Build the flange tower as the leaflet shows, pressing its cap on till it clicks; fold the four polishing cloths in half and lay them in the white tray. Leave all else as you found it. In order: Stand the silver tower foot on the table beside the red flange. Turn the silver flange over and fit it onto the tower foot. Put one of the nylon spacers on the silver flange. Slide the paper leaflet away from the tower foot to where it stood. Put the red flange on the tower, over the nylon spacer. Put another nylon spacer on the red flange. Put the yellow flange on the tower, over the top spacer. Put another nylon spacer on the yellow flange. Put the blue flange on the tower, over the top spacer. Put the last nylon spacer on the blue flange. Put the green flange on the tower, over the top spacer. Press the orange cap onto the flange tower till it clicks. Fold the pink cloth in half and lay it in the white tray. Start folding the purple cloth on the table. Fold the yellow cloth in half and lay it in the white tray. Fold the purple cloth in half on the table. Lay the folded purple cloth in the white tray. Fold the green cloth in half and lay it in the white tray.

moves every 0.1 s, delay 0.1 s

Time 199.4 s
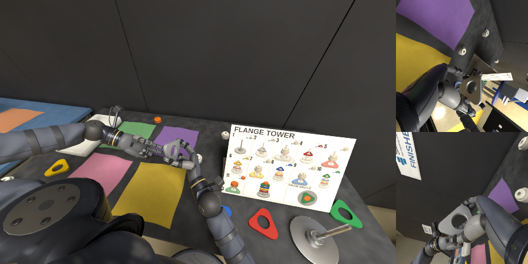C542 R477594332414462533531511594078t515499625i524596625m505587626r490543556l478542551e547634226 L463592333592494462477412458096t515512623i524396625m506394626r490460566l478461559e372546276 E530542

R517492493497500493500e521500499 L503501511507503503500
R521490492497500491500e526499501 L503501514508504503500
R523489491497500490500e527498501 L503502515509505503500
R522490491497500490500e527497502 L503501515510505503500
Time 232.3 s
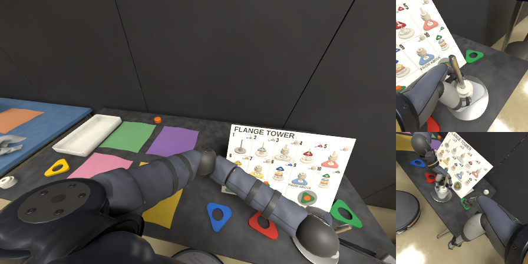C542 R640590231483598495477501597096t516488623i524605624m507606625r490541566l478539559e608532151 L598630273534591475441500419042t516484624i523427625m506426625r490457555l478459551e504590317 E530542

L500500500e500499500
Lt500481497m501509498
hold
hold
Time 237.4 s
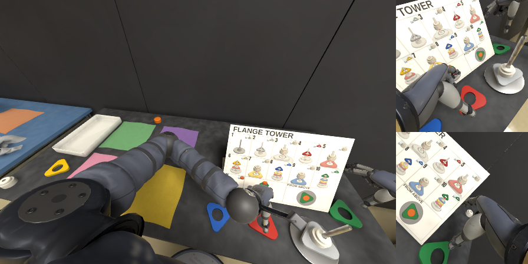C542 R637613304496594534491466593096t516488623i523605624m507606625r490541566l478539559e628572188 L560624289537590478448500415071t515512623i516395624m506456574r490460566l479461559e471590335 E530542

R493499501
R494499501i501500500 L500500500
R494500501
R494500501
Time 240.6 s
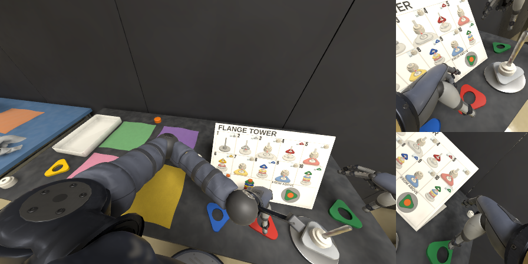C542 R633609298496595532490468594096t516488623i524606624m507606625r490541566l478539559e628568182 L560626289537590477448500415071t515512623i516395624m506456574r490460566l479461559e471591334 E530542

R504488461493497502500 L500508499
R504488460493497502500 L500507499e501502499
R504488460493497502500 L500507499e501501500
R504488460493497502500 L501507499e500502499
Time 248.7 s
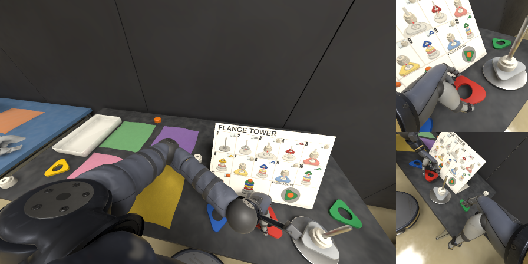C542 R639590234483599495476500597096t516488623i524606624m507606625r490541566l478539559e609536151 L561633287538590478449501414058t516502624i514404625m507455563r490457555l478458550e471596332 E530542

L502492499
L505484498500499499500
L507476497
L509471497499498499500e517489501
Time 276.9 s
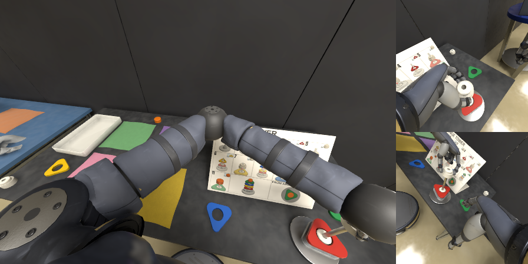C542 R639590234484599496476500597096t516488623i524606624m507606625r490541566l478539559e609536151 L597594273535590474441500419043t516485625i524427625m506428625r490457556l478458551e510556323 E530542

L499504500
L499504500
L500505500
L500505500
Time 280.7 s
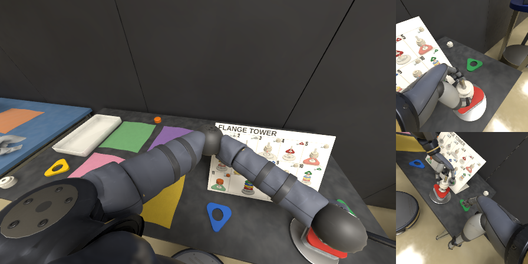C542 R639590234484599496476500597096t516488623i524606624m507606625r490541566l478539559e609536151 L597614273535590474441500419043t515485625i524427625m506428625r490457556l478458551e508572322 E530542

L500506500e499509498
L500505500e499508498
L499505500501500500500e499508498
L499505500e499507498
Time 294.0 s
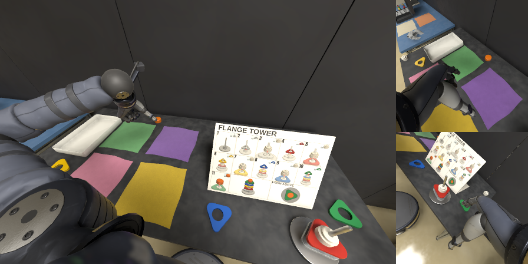C542 R639590234483599496476500597096t516488623i524606624m507606625r490541566l478539559e609536151 L441581366534589530588480458071t515512623i515395624m506456574r490460566l478461559e380552301 E530542

L452518504498484501500e491502479
L452518502498484502500e493502481
L452517500498484502500e493501481
L451516497498484502500
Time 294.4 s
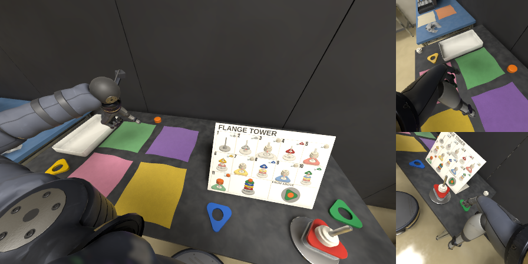C542 R639590234483599496476500597096t516488623i524606624m507606625r490541566l478539559e609536151 L420589367525591534596480481071t515512623i515395624m506456574r490460566l478461559e376552291 E530542

L451516496498485503500
L452517496498485502500
L452519497498484502500
L452519496499484502500
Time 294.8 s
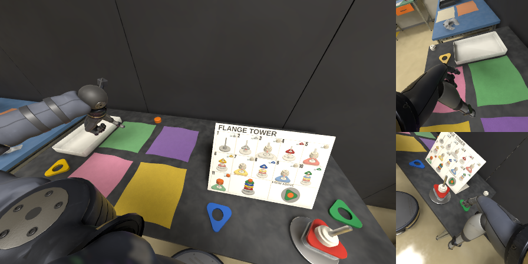C542 R639590234484599496476500597096t516488623i524606624m507606625r490541566l478539559e609536151 L398597366515592535598482505071t515512623i515395624m506456574r490460566l478461559e373552283 E530542

L453518493499485503500
L453516491499485503500e498501491
L452516489499486503500
L453517488499486503500
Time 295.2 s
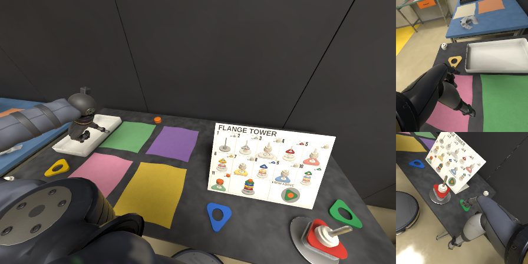C542 R639590234484599496476500597096t516488623i524606624m507606625r490541566l478539559e609536151 L377605364503593535595486528071t515512623i515395624m506456574r490460566l478461559e372551279 E530542

L454518487499486504500
L455519486499486504500
L455520486500486504500e499506497
L456519484500487504500e499508498
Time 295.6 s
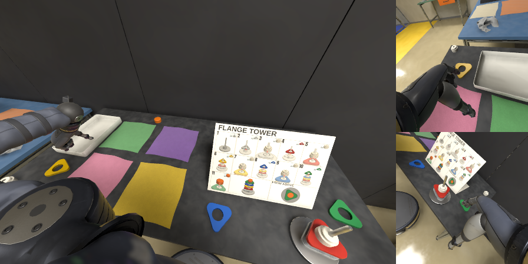C542 R639590234484599496476500597096t516488623i524606624m507606625r490541566l478539559e609536151 L356613359491594533588491547071t515512623i515395624m506456574r490460566l478461559e372550277 E530542

L456518483500487504500
L455515480500488506500
L458512480500489506500
L468508483500491505500
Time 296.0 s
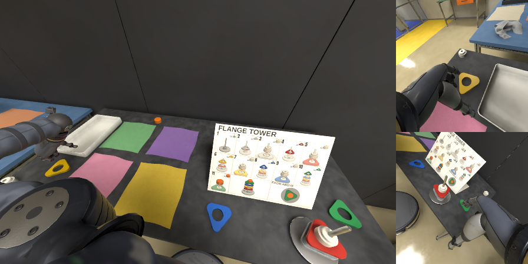C542 R639591234484599496476500597096t516488623i524606624m507606625r490541566l478539559e609536151 L335622351479593531577497563071t515512623i515395624m506456574r490460566l478461559e372553276 E530542

L479505489500494504500
L489502494
hold
hold
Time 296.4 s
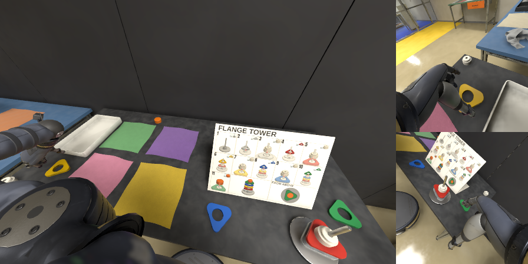C542 R639591234484599496476500597096t516488623i524606624m507606625r490541566l478539559e609536151 L325624346471591529571500570071t515512623i515395624m506456574r490460566l478461559e372553277 E530542

hold
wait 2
L501500501
hold
hold
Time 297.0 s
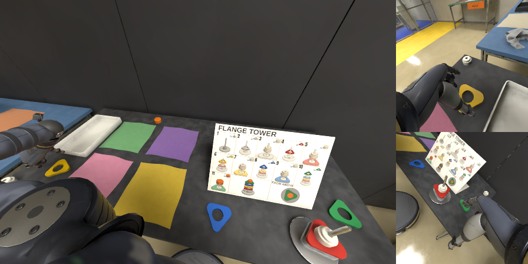C542 R639591234484599496476500597096t516488623i524606624m507606625r490541566l478539559e609536151 L325624346471591528571501570071t515512623i515395624m506456574r490460566l478461559e372553277 E530542

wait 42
L499506499500498500500
L499512498500497500500
L499518499500496500500
L498522498500495500500
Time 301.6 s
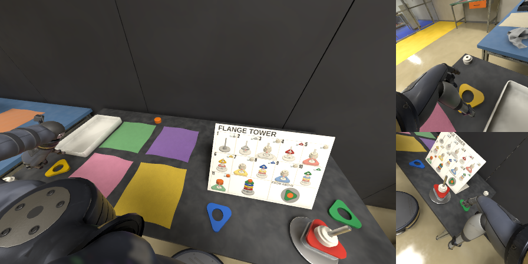C542 R639591234484599496476500597096t516488623i524606624m507606625r490541566l478539559e609536151 L324627346470591528569501572071t515512623i515395624m506456574r490460566l478461559e372553278 E530542

L498523498500496500500
L498522498500497500500
L499517499500498500500
L500511499e501506506
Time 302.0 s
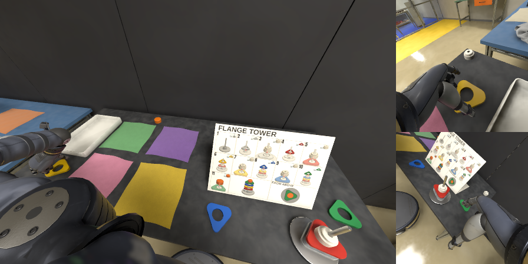C542 R639591234484599496476500597096t516488623i524606624m507606625r490541566l478539559e609536151 L324636345469591526565501576071t515512623i515395624m506456574r490460566l478461559e373555284 E530542

L500505500
hold
hold
hold
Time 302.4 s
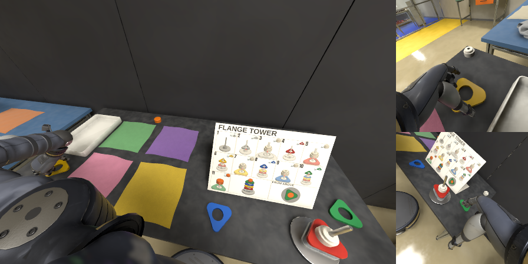C542 R639590234484599496476500597096t516488623i524606624m507606625r490541566l478539559e609536151 L323639345468591526564501577071t515512623i515395624m506456574r490460566l478461559e374555286 E530542

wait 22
L500501500
L500503500
L500505500
L500505499
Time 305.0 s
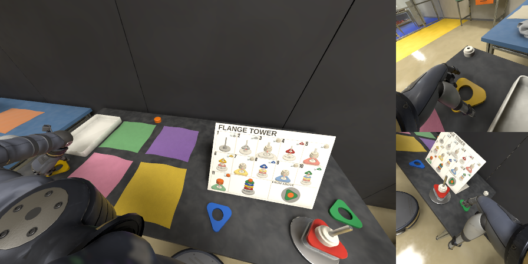C542 R639590234484599496476500597096t516488623i524606624m507606625r490541566l478539559e609536151 L323639345468591526564501576071t515512623i515395624m506456574r490460566l478461559e374555286 E530542

L500505499
L500505500
L500504500
hold
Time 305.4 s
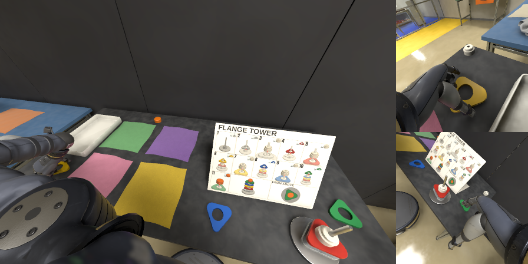C542 R639590234484599496476500597096t516488623i524606624m507606625r490541566l478539559e609536151 L323642345468591526564501577071t515512623i515395624m506456574r490460566l478461559e374555287 E530542

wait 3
L500501500
hold
L500502500
hold
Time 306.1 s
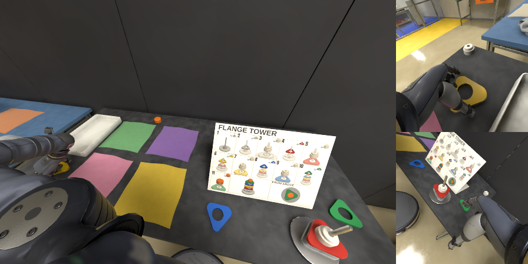C542 R639590234484599496476500597096t516488623i524606624m507606625r490541566l478539559e609536151 L323642345468591526564501576071t515512623i515395624m506456574r490460566l478461559e374556288 E530542

L500501500
L500501500
hold
L500502500
hold
Lt500494502i500506502
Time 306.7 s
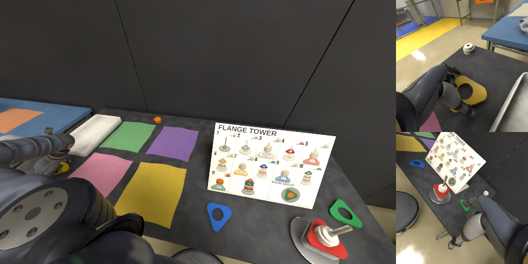C542 R639590234484599496476500597096t516488623i524606624m507606625r490541566l478539559e609536151 L323643345469591526564500576072t515512623i515395624m506456574r490460566l478461559e374556288 E530542

L500502501t499491502i500511502
hold
Lt499496501
L499504500t499493501i500508501
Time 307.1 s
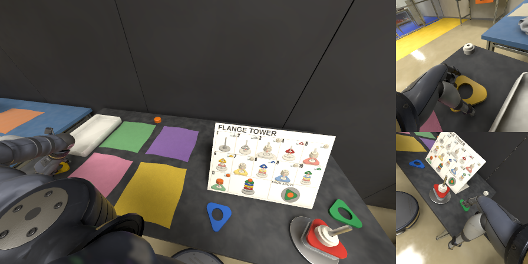C542 R639590234483599496476500597096t516488623i524606624m507606625r490541566l478539559e609536151 L323643345469591526564500576067t516510624i515400625m506456574r490460566l478461559e374556288 E530542

Lt499493501
L499503500i500507501
Lt499491501i500508501
Lt499491501
L499504500
Lt499491501i500502500
Lt498491501
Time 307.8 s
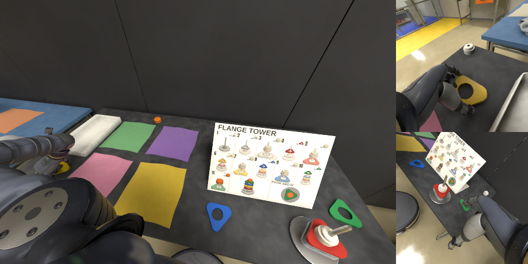C542 R639590234483599496476500597096t516488623i524606624m507606625r490541566l478539559e609536151 L323642345468591526564500576062t517507623i516403625m506456574r490460566l478461559e374556288 E530542

hold
Lt498491501i499503501
L498503500
hold
L498504500t499493501i500506501
Lt500482502i501518502m500500498r500499498l501500499
Lt500470501i501529501m500500497r500500497l501500497
Lt500464499i501534499m500500497
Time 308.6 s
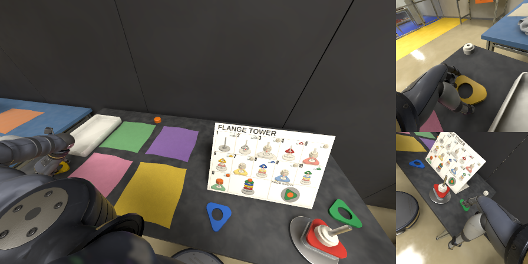C542 R639590234483599496476500597096t516488623i524606624m507606625r490541566l478539559e609536151 L323642345469591527565500576060t516505624i515403625m506456574r490460566l479461559e374556288 E530542

Lt500465499m500500497r500500497
Lm500500497r500500497l501500498
Lm500500497l501499498
Lm500500497r500500497l500499498
Lm500500497l500500498
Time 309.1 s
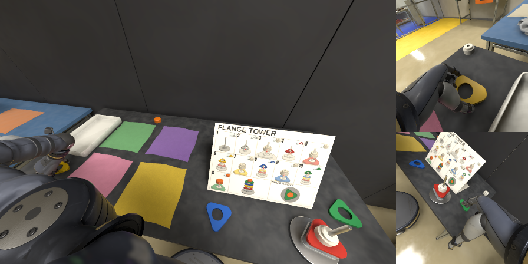C542 R639590234483599496476500597096t516488623i524606624m507606625r490541566l478539559e609536151 L323642345469591526565500576058t516503624i515405625m506456569r491460561l479460555e374556288 E530542

Lm501500497r500500497l500500498
hold
Li502532499m500500497r499499498l500499498
L499503500
L499501500
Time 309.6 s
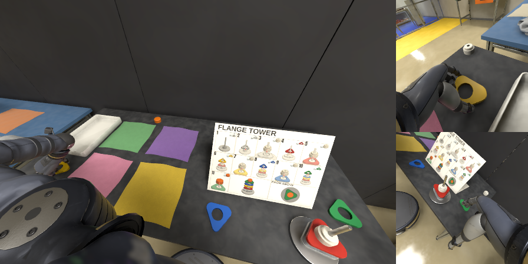C542 R639590234483599496476500597096t516488623i524606624m507606625r490541566l478539559e609536151 L323642345469591526565500576058t516503624i515405625m506456564r490460557l479460552e374556288 E530542

L499497500m500499499r500498499l500499499
L499493499
L500489499
L502486499
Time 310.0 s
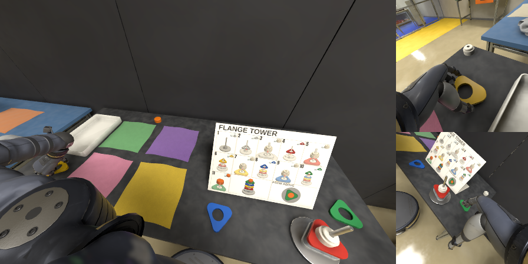C542 R640589234484599495476501597096t516488623i524606624m507606625r490541566l478539559e610536150 L324641344469591526565501576058t515503624i515405625m506455563r490458556l478459551e375555286 E530542

L502483499
L502483500
L502487500t503466499r500499499
L501491499
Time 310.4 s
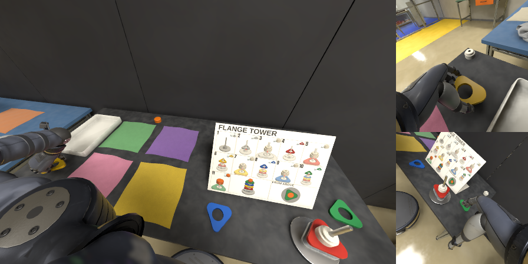C542 R639590234484599495476501597096t516488623i524606624m507606625r490541566l478539559e609536151 L324634344469591526564501576058t514503624i515405625m506455563r490458556l478458551e373554283 E530542

L501494500
hold
Lt504466499i501532499
hold
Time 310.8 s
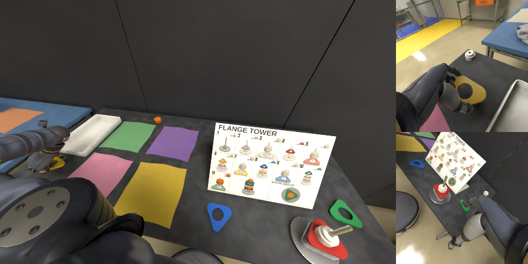C542 R639590234484599495476501597096t516488623i524606624m507606625r490541566l478539559e609536151 L324633344469591526564501576058t515503624i515405625m506455563r490457556l478458551e373554282 E530542

L501498499
L505492500
L509483502
L516475505
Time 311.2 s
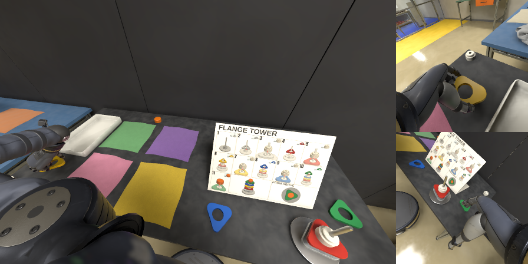C542 R640590234484599495476501597096t516488623i524606624m507606625r490541566l478539559e609536150 L326631345469591526564501576058t516503624i514405625m506455563r490457556l478458551e373553282 E530542

L522471507500501500500
L527473512500505498500
L529478517500508497500
L531482520501510497500
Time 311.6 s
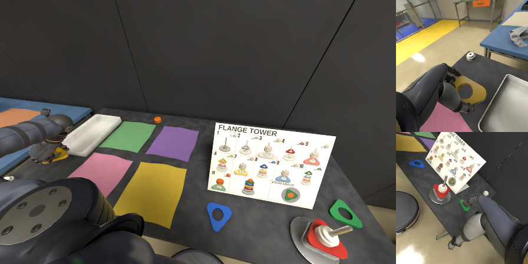C542 R639590234484599495476501597096t516488623i524606624m507606625r490541566l478539559e609536151 L336620349472592527568500573058t516503624i514405625m506455563r490457556l478458551e372552279 E530542

L533484521501511497500
L533482519500511497500e500504502
L533481517500511498500t501466499e501503504
L533480516501511498500e501499504
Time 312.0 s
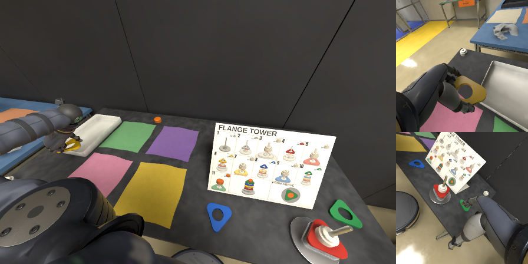C542 R639590234484599495476501597096t516488623i524606624m507606625r490541566l478539559e609536150 L350612357480593531579496561058t517503624i514405625m506455563r490457556l478458551e373552280 E530542

L534479515501512498500e501499504
L535479514501512498500e501500504
L535481513501512499500e501502505
L535483513501512499500
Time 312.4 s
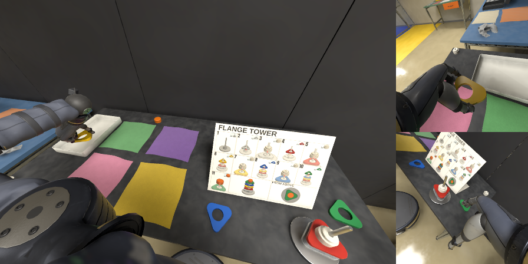C542 R639590234484599495476501597096t516488623i524606624m507606625r490541566l478539559e609536151 L365604364488593535588494546058t516503624i514405625m506455563r490457556l478458551e373552282 E530542

L536484513502513498500
L537484512502513498500
L538484510501513498500
L538483509501513498500
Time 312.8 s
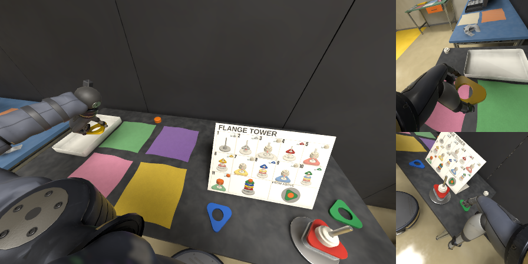C542 R639590234484599495476501597096t516488623i524606624m507606625r490541566l478539559e609536151 L382597369497592538596491528058t516503624i514405625m506455563r490457556l478458551e374552285 E530542

L538483508502513499500
L537483506502513499500t500466499i503532499
L538483505502514499500
L538483505502514499500
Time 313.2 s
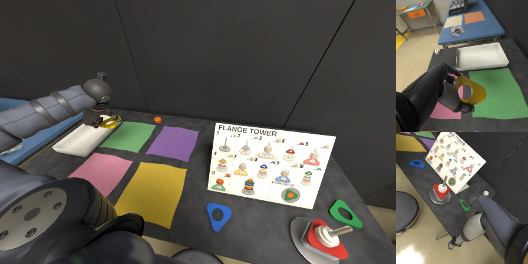C542 R639590234484599495476501597096t516488623i524606624m507606625r490541566l478539559e609536151 L398591373506591540599490509058t515503624i515405625m506455563r490457556l478458551e375552290 E530542

L539484506502513499500
L539485505502513499500
L539486504502513498500t503466499
L538485503502513499500
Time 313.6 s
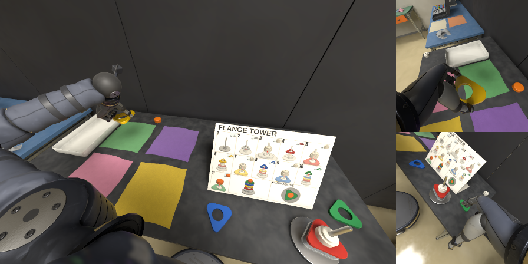C542 R639590234484599495476501597096t516488623i524606624m507606625r490541566l478539559e609536150 L416584375515590540599488488058t514503624i516405625m506455563r490457556l478458551e378552296 E530542

L538484501502514499500
L539483499503514499500t504466499i501532499
L539483498503514500500
L539484498503513500500
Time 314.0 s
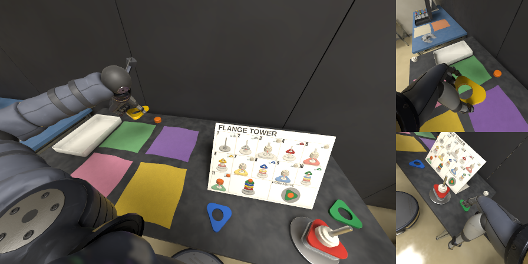C542 R639590234484599495476501597096t516488623i524606624m507606625r490541566l478539559e609536151 L433578375524589539594488468058t514503624i515405625m506455563r490457556l478458551e381552303 E530542

L539485498502513499500
L539485498502513498500
L539485497502512499500
L539485495503512499500
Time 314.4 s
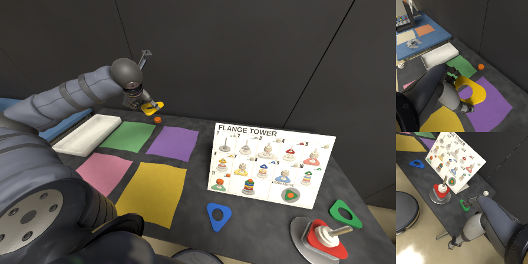C542 R639590234484599495476501597096t516488623i524606624m507606625r490541566l478539559e609536150 L451571374533587537586489450058t515503624i514405625m506455563r490457556l478458551e386552311 E530542

L539485493503513499500e515494516
L538485492503513500500e515492517
L538484491503513500500
L538486489502512500500
